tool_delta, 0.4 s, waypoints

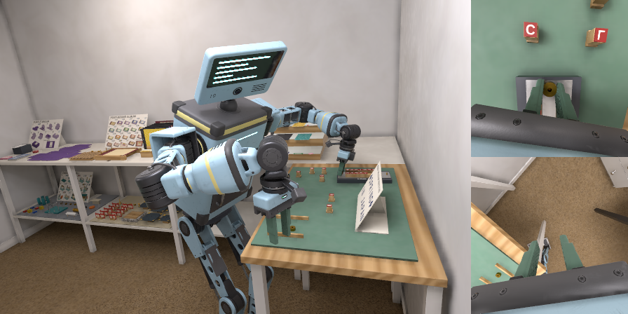R 61 419 702, 0 100 0, -74 1 -67, 36. L 450 587 1501, -20 97 11, 49 0 87, 20. Base. Camera 633, -3 29 96, 99 11 0

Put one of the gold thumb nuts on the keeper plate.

R501499500500500500500 L497498503476499607480 B500500500
